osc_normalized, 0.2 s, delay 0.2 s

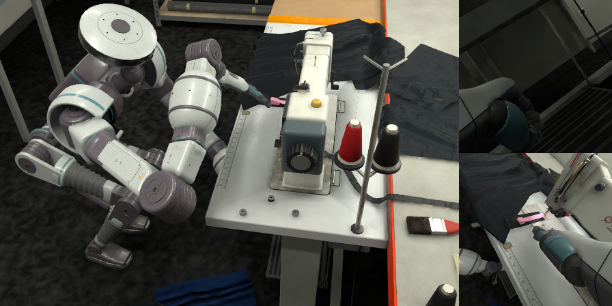R 588 -14 863, -15 -11 -98, 81 56 -18, 35, tips 72 128 92, 38 177 119, 6 190 126. L 833 133 132, 50 -5 -86, -86 10 -51, 0, tips 20 -50 153, 30 -64 154, 6 -63 154. Base. Camera 1013 -1305 1881, -24 71 -66, 96 28 -5

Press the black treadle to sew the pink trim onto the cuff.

[0.000, 0.000, 0.000, 0.000, 0.000, 0.000, 0.40, 0.000, 0.000, 0.000, 0.000, 0.000, 0.000, 0.000, 0.000, 0.000, 0.128, 0.010, -0.068, -0.003, -0.003, 0.009, 1.00, 0.000, 0.000, 0.000, 0.000, 0.000, 0.000, 0.000, 0.000, 0.000, 0.000, 0.000, 0.000]
